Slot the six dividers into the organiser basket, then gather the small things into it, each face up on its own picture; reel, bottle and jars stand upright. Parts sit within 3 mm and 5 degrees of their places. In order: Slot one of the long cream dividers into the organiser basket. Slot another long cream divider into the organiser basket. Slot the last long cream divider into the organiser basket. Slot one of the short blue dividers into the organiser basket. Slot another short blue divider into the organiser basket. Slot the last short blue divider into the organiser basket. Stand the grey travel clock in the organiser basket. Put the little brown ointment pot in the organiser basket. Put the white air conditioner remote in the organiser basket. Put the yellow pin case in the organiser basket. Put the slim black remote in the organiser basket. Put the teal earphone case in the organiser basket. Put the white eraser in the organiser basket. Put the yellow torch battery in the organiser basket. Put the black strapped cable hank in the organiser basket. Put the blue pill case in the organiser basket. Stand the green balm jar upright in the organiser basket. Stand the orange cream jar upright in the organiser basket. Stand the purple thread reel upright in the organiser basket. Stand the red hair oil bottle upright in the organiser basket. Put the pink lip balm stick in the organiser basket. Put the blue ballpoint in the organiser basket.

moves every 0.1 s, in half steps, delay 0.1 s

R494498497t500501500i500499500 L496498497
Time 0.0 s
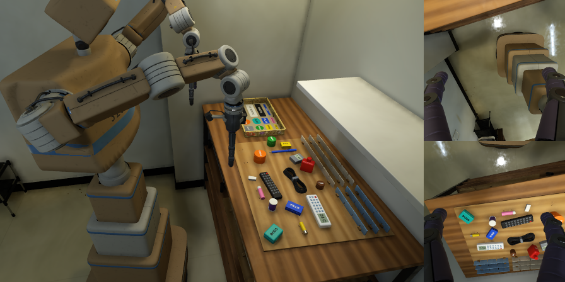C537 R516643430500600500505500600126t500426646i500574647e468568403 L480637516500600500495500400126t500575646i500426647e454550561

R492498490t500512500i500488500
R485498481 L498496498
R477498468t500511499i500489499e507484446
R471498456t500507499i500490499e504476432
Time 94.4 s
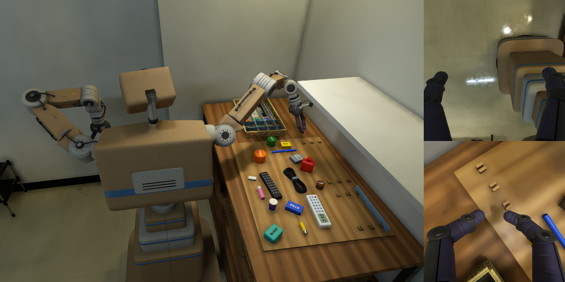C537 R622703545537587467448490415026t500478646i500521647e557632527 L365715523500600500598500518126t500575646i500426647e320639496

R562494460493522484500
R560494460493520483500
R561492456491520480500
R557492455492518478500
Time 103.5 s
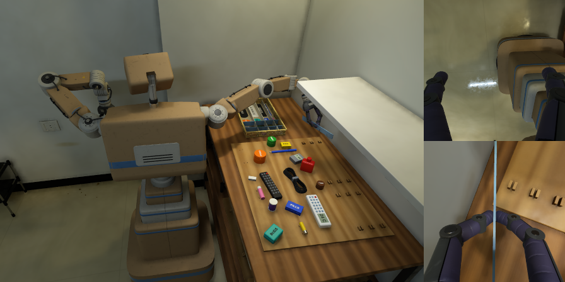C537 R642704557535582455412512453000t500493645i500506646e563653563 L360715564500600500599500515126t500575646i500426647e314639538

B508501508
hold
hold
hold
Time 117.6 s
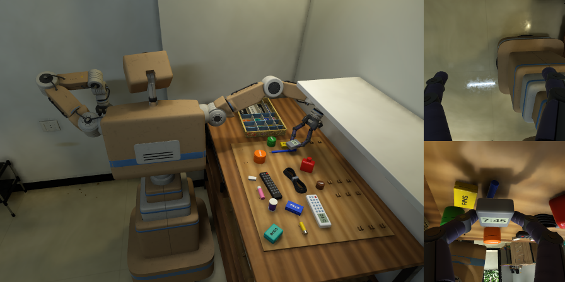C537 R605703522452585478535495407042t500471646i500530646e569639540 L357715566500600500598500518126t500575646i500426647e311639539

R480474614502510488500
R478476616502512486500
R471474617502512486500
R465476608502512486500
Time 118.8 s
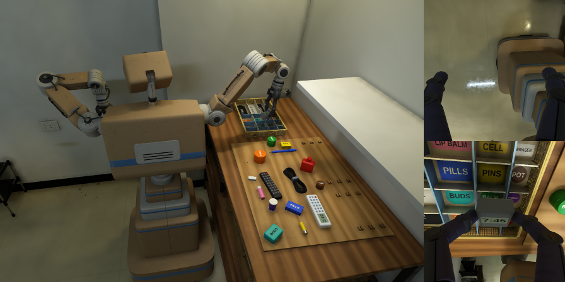C537 R576694574482598491516494401042t500471646i500530646e548612539 L357715566500600500598500518126t500575646i500426647e311639539

R428498492507502483500e518514420
R435500491507502485500e517518438
R439502489507502485500e520522455
R451506491506502489500e517520473
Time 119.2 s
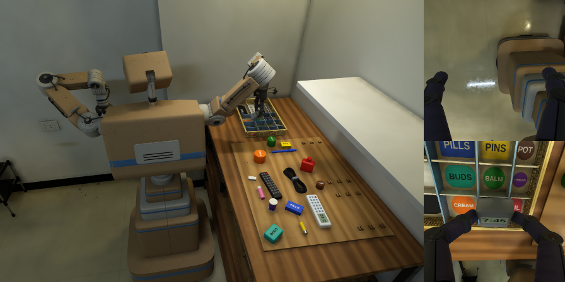C537 R562694572496600497514498401042t500471646i500530646e552615521 L357715566500600500598500518126t500575646i500426647e311639539

R465510494503502492500
R476514496
R486516498500500500500
hold
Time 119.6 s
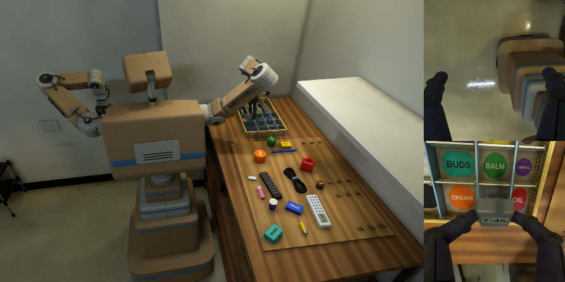C537 R555696571502600500512499401042t500471646i500530646e554618516 L357715566500600500598500518126t500575646i500426647e311639539

R498500498
R498498498
hold
R500500498
R502510498502500502500
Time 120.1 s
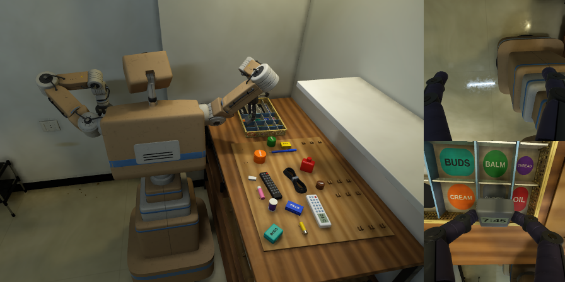C537 R555698571501600499513499401042t500471646i500530646e555618516 L357715566500600500598500518126t500575646i500426647e311639539

R502522500501500504500
R500528498501500504500
R498532498
R496528497
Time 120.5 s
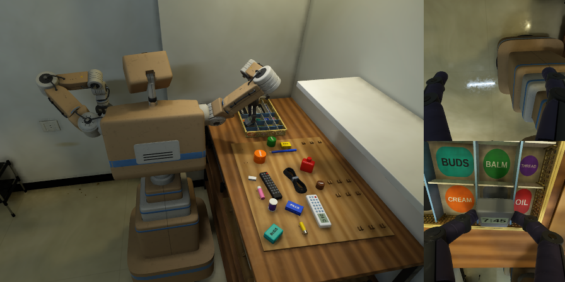C537 R555703571499600500513500401042t500471646i500530646e558622517 L357715566500600500598500518126t500575646i500426647e311639539

R496520497
R498514498
R498508498
hold
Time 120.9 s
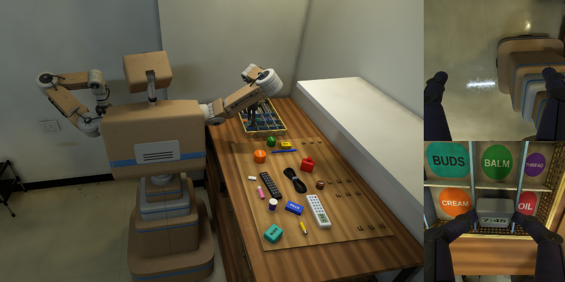C537 R555708571499600500513501401042t500471646i500530646e561624518 L357715566500600500598500518126t500575646i500426647e311639539

hold
hold
Rt500514496i500480494
Rt500505499i500492499
Rt500499500i500501500
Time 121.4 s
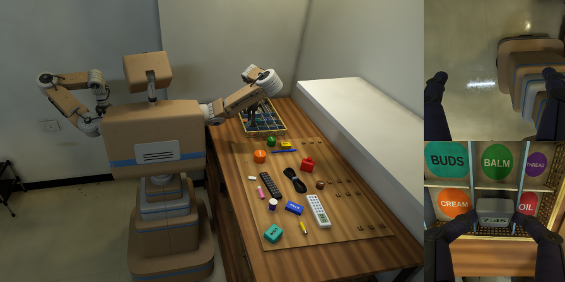C537 R555709571499600500513501401042t500471646i500530646e561625518 L357715566500600500598500518126t500575646i500426647e311639539

Rt500497500i500503500
Rt500496500i500504500
Ri500504500
hold
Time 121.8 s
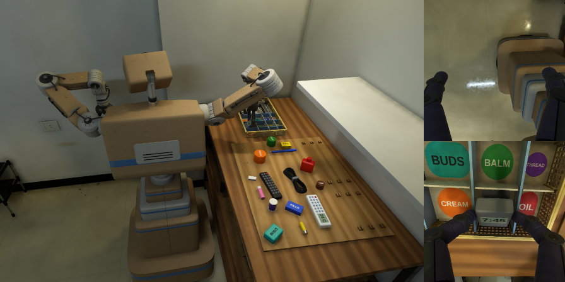C537 R555709571499600500513501401047t500467646i500531646e561625518 L357715566500600500598500518126t500575646i500426647e311639539

Ri500504500
Ri500505500
R498492498
R498484498i500505501
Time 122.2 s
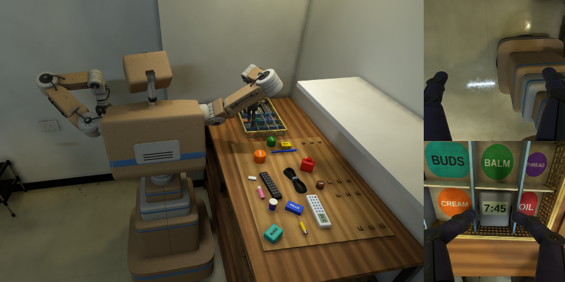C537 R555709571499600500513501401049t500466646i500532646e561625518 L357715566500600500598500518126t500575646i500426647e311639539

R498486498t500499500i500501500
Ri500499500
R500496498i500498500
hold
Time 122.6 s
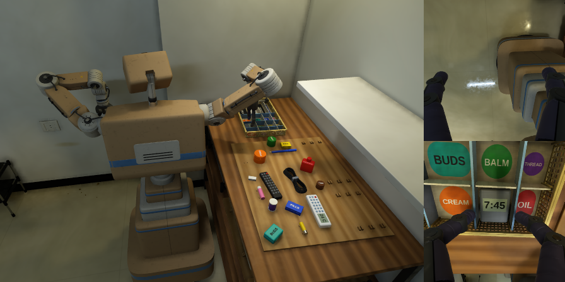C537 R554707571499600500513500401054t500465646i500536646e560624517 L357715566500600500598500518126t500575646i500426647e311639539

hold
R498494498
R498492498
hold
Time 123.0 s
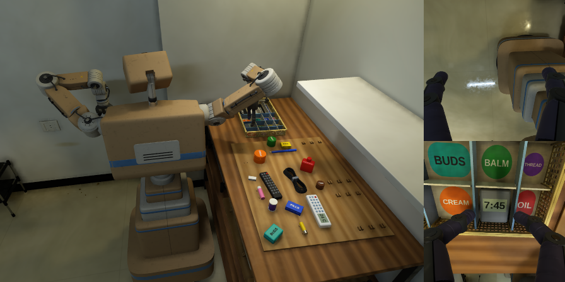C537 R555707571499600500513501401053t500465646i500535647e560624517 L357715566500600500598500518126t500575646i500426647e311639539

hold
hold
hold
R500486502t500496500i500503500
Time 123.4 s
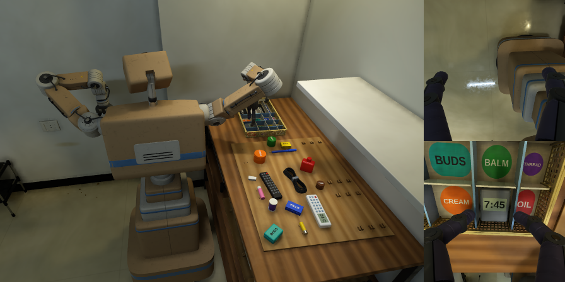C537 R554706571499600500513501401053t500465646i500535647e560623517 L357715566500600500598500518126t500575646i500426647e311639539

R499476508t500484500i500515500
R497476520t500473500i500527500
R494482533t500466500i500536500
R495490550502500498500
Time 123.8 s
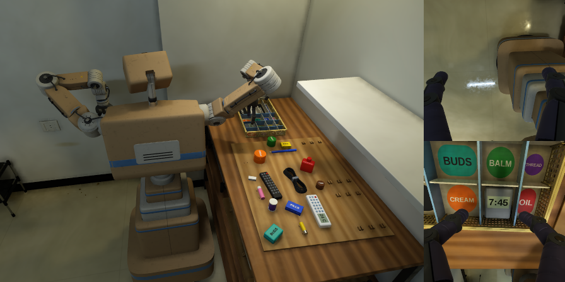C537 R554703574499600500513500401080t500451647i500547647e558621519 L357715566500600500598500518126t500575646i500426647e311639539

R494498558t500489500
R495502554502500498500t500495499
R495506542t500497499
R496512526t500498499
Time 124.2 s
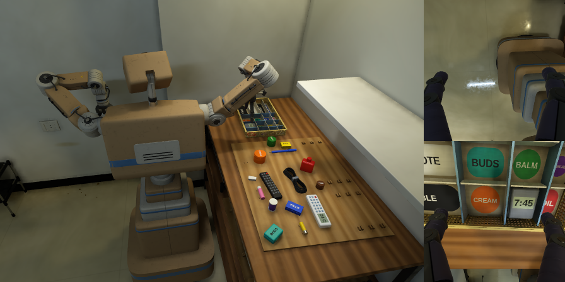C537 R553702585500600501513501401126t500427647i500574647e557620530 L357715566500600500598500518126t500575646i500426647e311639539

R498516512
R499510504t500501500
hold
R498496498
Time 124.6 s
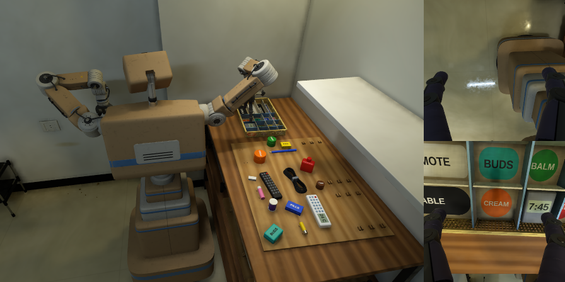C537 R552706589500600501513501401126t500425646i500574647e558621535 L357715566500600500598500518126t500575646i500426647e311639539

hold
hold
hold
R500506498
R500516498502500500500
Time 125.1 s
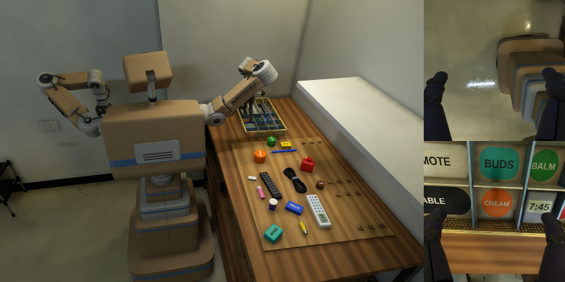C537 R552706590500600501513502401126t500426646i500574647e558621535 L357715566500600500598500518126t500575646i500426647e311639539

R498518498
R498514498
R500512498
R498512498
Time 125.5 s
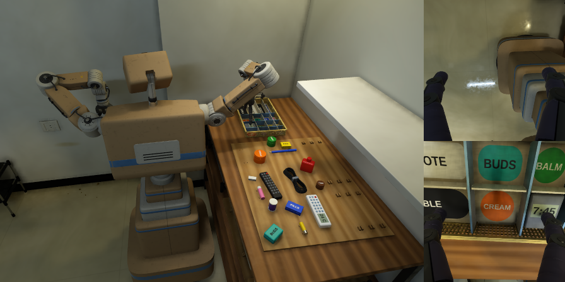C537 R552710590499600502513502401126t500426646i500574647e560623535 L357715566500600500598500518126t500575646i500426647e311639539

R496506497
R494500499
R494494497i500499500
R496486497
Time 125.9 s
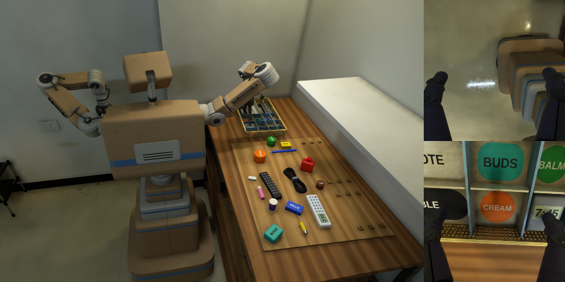C537 R552711590500600502513502401126t500426646i500575646e560624536 L357715566500600500598500518126t500575646i500426647e311639539

R498474498
R500464498
R500474498
hold
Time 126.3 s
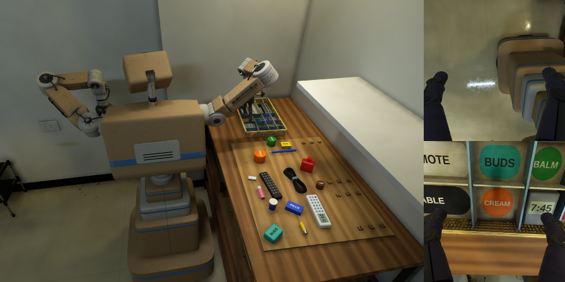C537 R552706590500600502513502401126t500426646i500574647e559622534 L357715566500600500598500518126t500575646i500426647e311639539

hold
hold
R498482498t500512500i500488500
R498466498t500513500
R498456498t500511500i500489500
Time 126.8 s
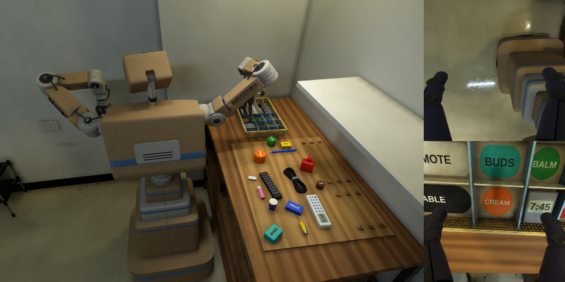C537 R552705590500600502513502401126t500428646i500571647e558621534 L357715566500600500598500518126t500575646i500426647e311639539

R498450498t500507500i500490500
R498452498t500506500i500489500
R498460498t500506500i500489500
R500476498t500506500i500489500
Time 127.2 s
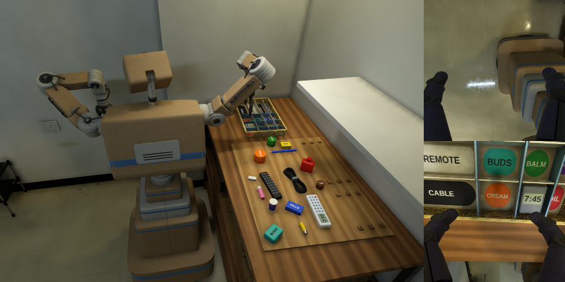C537 R552696590500600502513502401101t500441646i500558647e554616532 L357715566500600500598500518126t500575646i500426647e311639539

Rt500507500i500489500
Rt500507500i500489500
Rt500507500i500490500
R498496498t500508500i500495500
